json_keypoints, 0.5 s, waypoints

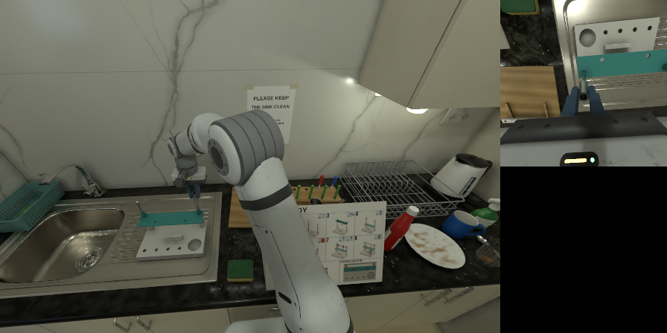R 548 315 1100, 2 0 -100, 1 100 0, 17. Base. Camera 10 143 1634, 79 -6 -60, -8 -100 0
{"arm": {"points": [545.8, 314.4, 1219.6, 547.6, 296.4, 1099.6, 547.9, 333.0, 1099.7]}, "base": [0.0, 0.0, 0.000]}

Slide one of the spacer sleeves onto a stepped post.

{"arm": {"points": [548.1, 314.0, 1167.5, 549.1, 305.0, 1047.4, 549.2, 325.0, 1047.6]}, "base": [0.1, 0.0, 0.000]}
